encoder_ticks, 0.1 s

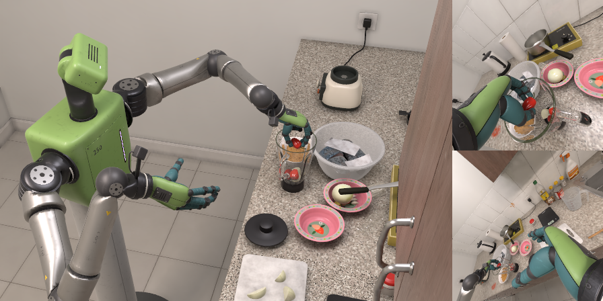R joints 66 42 -17 122 77 -85 112, 485 -118 439, 11 95 -29, 92 -21 -32, 96, tips 15 -12 123, 21 106 124, 4 106 125, -13 107 122, -28 104 102. L joints 86 66 -76 108 52 -86 72, 577 385 195, 7 3 -100, -84 -53 -8, 23, tips 15 -28 124, 24 -66 125, 5 -67 125, -10 -43 56, -22 -41 51. Camera 998 -985 1388, -34 68 -65, 90 43 -2
2794,2524,1850,3432,2928,1075,3326,96,15,-12,123,21,106,124,4,106,125,-13,107,122,-28,104,102,3027,2799,1178,3272,2641,1066,2866,23,15,-28,124,24,-66,125,5,-67,125,-10,-43,56,-22,-41,51

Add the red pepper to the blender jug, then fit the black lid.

2794,2524,1850,3433,2928,1075,3326,96,15,-12,123,21,106,124,4,106,125,-13,107,122,-28,104,102,3010,2803,1174,3276,2629,1081,2877,9,18,-52,115,22,-52,120,5,-53,119,-10,-43,56,-21,-41,51
